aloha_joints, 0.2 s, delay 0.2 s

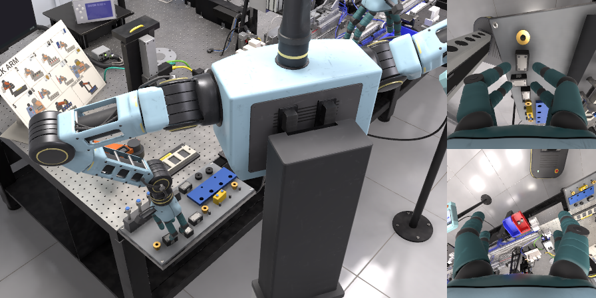R joints 36 120 -11 130 -53 95 120, 290 -347 496, 0 0 -100, 0 100 0, 112, tips 19 -66 131, 19 66 131, -19 66 131, -19 -66 131. L joints 49 79 -122 130 -159 43 105, 174 264 55, 4 -12 -99, 93 38 0, 32, tips 19 25 131, 19 -24 131, -19 -24 131, -19 24 131. Torso joints 923. Base. Camera -758 396 1180, 71 -22 -67, -30 -95 0
[0.850, 1.373, -2.126, 2.261, -2.779, 0.745, 1.827, 0.29, 0.019, 0.025, 0.131, 0.019, -0.024, 0.131, -0.019, -0.024, 0.131, -0.019, 0.024, 0.131, 0.630, 2.088, -0.187, 2.277, -0.930, 1.653, 2.089, 1.00, 0.019, -0.066, 0.131, 0.019, 0.066, 0.131, -0.019, 0.066, 0.131, -0.019, -0.066, 0.131, 0.923, 0.000, 0.000, 0.000]

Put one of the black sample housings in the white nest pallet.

[0.837, 1.347, -2.124, 2.229, -2.789, 0.732, 1.844, 0.29, 0.019, 0.024, 0.131, 0.019, -0.024, 0.131, -0.019, -0.024, 0.131, -0.019, 0.024, 0.131, 0.629, 2.088, -0.186, 2.276, -0.930, 1.653, 2.090, 1.00, 0.019, -0.066, 0.131, 0.019, 0.066, 0.131, -0.019, 0.066, 0.131, -0.019, -0.066, 0.131, 0.922, 0.000, 0.000, 0.000]
